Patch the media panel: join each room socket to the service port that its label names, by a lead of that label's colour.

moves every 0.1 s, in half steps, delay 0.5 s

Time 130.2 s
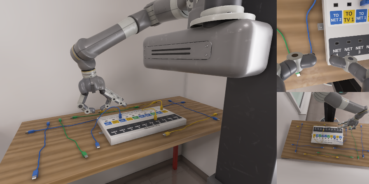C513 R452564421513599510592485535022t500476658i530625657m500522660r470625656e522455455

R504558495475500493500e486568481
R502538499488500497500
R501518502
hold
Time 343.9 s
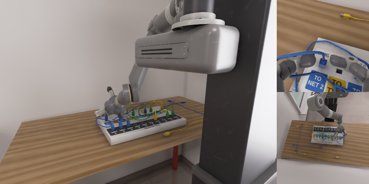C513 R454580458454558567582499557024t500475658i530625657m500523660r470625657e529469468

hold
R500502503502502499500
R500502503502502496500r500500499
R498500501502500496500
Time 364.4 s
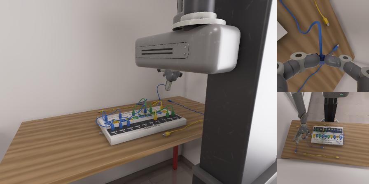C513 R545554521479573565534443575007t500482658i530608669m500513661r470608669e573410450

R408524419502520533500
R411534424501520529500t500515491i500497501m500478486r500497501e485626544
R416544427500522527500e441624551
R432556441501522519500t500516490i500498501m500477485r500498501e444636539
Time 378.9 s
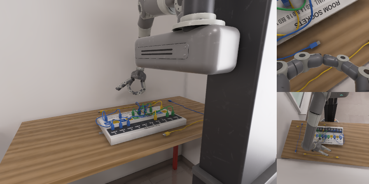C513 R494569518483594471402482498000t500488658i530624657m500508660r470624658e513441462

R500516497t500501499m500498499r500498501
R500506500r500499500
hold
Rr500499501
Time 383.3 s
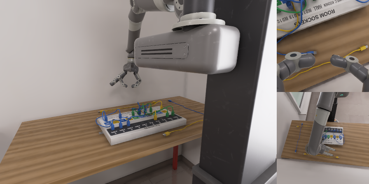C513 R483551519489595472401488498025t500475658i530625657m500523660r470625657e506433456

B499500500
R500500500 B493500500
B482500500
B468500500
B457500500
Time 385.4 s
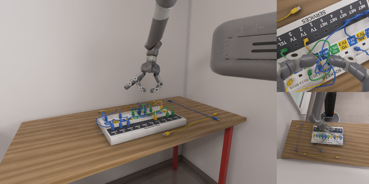C513 R515550467488595472401487501023t500476658i530625657m500522660r470625657e538432404

B500500429
B500500427
R502498499 B500500428
B500500432
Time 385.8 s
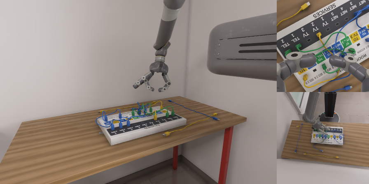C513 R538551476484595474402488515023t500476658i530625657m500522660r470625657e552432410

B500500438
B500500447
R498500501 B500500458
B500500471
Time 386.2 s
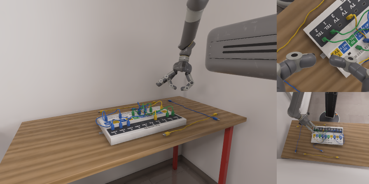C513 R572551482479595477407488534023t500476658i530625657m500522660r470625657e576432415

R496500501 B500500486
R494500499 B504500497
B514500501
B527500501
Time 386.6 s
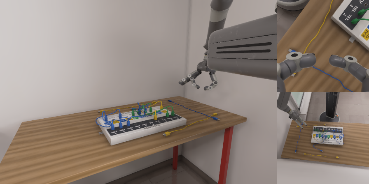C513 R605550481475595482415487551023t500476658i530625657m500522660r470625657e594432415

B539500500
B549500500
B556500500
B561500500
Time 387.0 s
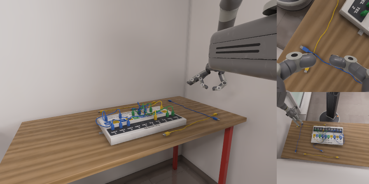C513 R609550482475595483416487553023t500476658i530625657m500522660r470625657e596432418

B562500500
B560500500
B554500500
B546500500
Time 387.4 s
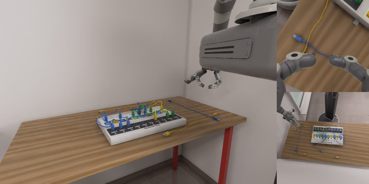C513 R609550500475595483416487553023t500476658i530625657m500522660r470625657e596432438

B535500500
B523500500
B510500501
B502500508
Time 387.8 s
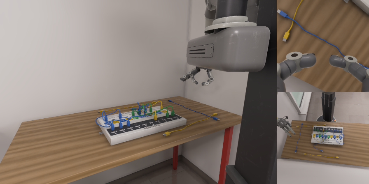C513 R609551530475595482416488553023t500476658i530625657m500522660r470625657e596432464

B499500521
R497498500 B500500536
R494500502 B500500550
B500500560
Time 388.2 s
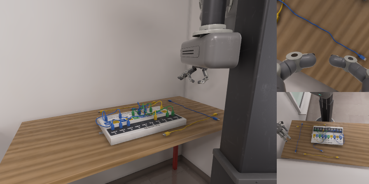C513 R609551541475595482416488553023t500476658i530625657m500522660r470625657e596432475

R497500500 B500500567
B500500569
B500500568
B500500562
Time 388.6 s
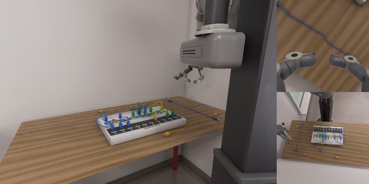C513 R596550542476595480412487546023t500476658i530625657m500522660r470625657e586432475

R502498499 B500500553
B500500540
R503500500 B500500526
hold
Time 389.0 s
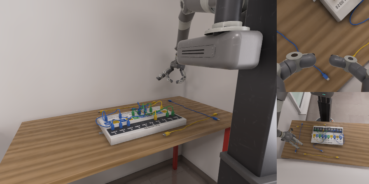C513 R560551540481595476405487528023t500476658i530625657m500522660r470625657e563432473

R506500501
hold
hold
hold
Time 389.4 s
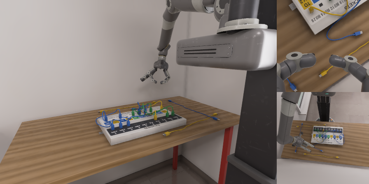C513 R533550534485595473402488512023t500476658i530625657m500522660r470625657e550432469

R487506500497506502500
R472512499494516505500
R446524498490534507500
R422532493487548510500
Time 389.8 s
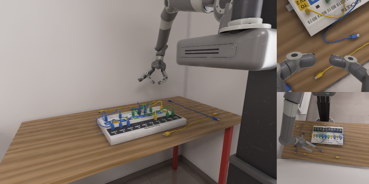C513 R534551534485595473402488512023t500476658i530625657m500522660r470625657e550432469

R414538489487556510500
R417540489490560510500
R424544489490562510500
R432552488490562510500
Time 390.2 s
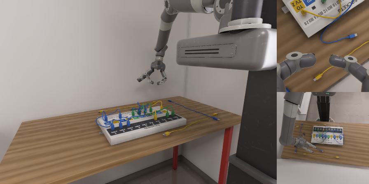C513 R529552534480594472403486522023t500476658i530625657m500522660r470625657e550436470

R443568490488560511500e500526507
R454584492487556512500e507542510
R470590493490546510500e508556514
R482586496493534508500
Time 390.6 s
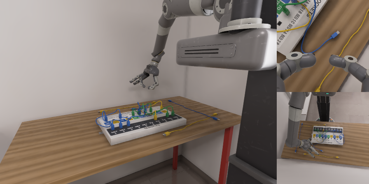C513 R509562531460589477427484566023t500476658i530625657m500522660r470625657e546440470

R493564498496520505500
R499540498500510503500
R501518502
hold
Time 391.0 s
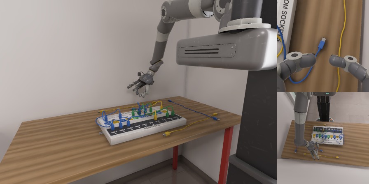C513 R498579530446584488460488591023t500476658i530625657m500522660r470625657e547449472

R500500500500500500500
hold
hold
R495508496500516500500
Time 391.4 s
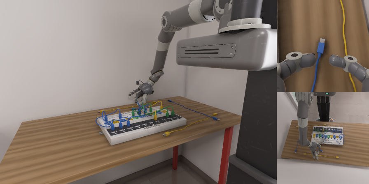C513 R497589530443582492470489595023t500476658i530625657m500522660r470625657e548456473

R490518493500530500500
R488522491500528500500
R492522496500520500500
R497524500500510500500
R499522498
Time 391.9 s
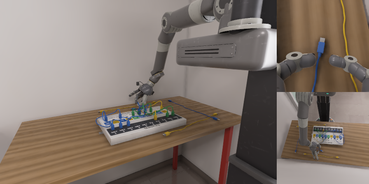C513 R497589530443582493471489595023t500476658i530625657m500522660r470625657e547456473

R500518500
R502516499
hold
R501504502
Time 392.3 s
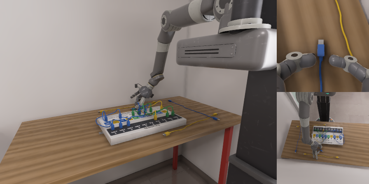C513 R495594529443582503489489599023t500476658i530625657m500522660r470625657e547456473

hold
hold
R500502500t500504501m500495500
R500500500
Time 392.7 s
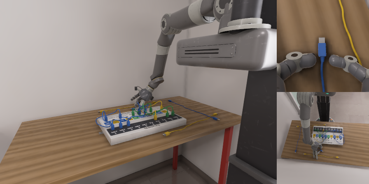C513 R495598528443582503490489599022t500476658i530625657m500522660r470625657e547459473

Rm500495500
Rt500504500m500495500
Rm500495500
Rt500504500m500495500
Rt500504500m500495500
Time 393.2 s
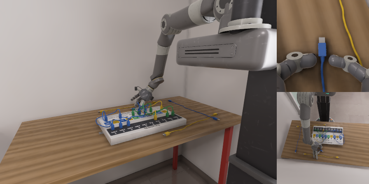C513 R495598528443582503490489599017t500478658i530625657m500518660r470625657e547459473

Rt500499499m500499499
R500496500t500505496i500496503m500489493r500498502
R500482500t500511492i500493506m500479485r500494505
R499462498t500513492i500493506m500479486r500491508
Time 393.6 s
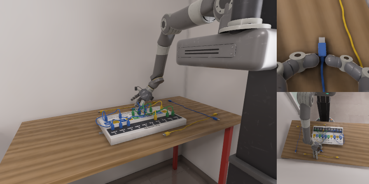C513 R495598528443582503490489599008t500482658i530625657m500513661r470625657e547459473

R498430494503498500500t500511494i500492506m500483490r500492507
R499404488507494500500t500509495i500492506m500486492r500492506
R496390478513488500500t500510495i500492506m500485492r500492506e509388481
R491392464517482503500t500512493i500492505m500482489r500493505
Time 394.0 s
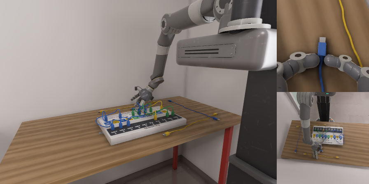C513 R495596528443582503490489599007t500482658i530622659m500512660r470623659e547457473

R489406456520480500500t500513492i500492505m500480487
R488424450520480500500t500515491i500492505m500477485
R487442445520478500500t500517490i500492505m500475483
R488456447520480500500t500518488i500492504m500473480
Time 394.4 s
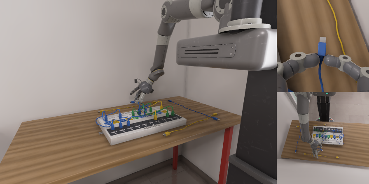C513 R494574525442581506484481597007t500482658i530611667m500512660r470609669e547438470

R489466448518482501500i500494503
R489472451517482500500i500495502
R489478456516484498500i500496502
R490482460513488500500
